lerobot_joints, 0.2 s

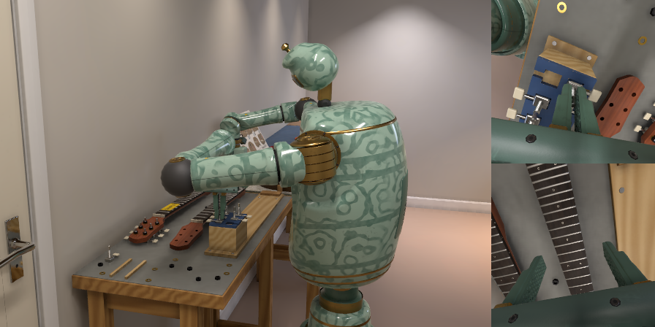R joints 115 71 -119 90 -112 93 -99, 470 -474 102, -1 0 -100, -100 3 1, 76. L joints 88 18 -85 116 123 -118 -125, 363 24 116, 0 0 -100, 99 15 0, 6. Torso joints 326. Base. Camera -90 1447 606, 25 -94 -22, -97 -26 1
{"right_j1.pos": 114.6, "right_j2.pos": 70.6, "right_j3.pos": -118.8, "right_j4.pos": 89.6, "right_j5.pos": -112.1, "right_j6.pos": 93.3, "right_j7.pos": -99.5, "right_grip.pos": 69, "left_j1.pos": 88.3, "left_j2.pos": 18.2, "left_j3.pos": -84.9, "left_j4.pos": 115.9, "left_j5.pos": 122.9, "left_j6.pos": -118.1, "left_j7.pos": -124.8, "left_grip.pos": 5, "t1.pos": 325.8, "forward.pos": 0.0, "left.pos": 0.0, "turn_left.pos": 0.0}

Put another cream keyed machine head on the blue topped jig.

{"right_j1.pos": 114.6, "right_j2.pos": 70.6, "right_j3.pos": -118.8, "right_j4.pos": 89.6, "right_j5.pos": -112.1, "right_j6.pos": 93.3, "right_j7.pos": -99.5, "right_grip.pos": 69, "left_j1.pos": 88.1, "left_j2.pos": 18.2, "left_j3.pos": -85.0, "left_j4.pos": 115.9, "left_j5.pos": 122.7, "left_j6.pos": -118.0, "left_j7.pos": -124.9, "left_grip.pos": 0, "t1.pos": 325.8, "forward.pos": 0.0, "left.pos": 0.1, "turn_left.pos": 0.0}
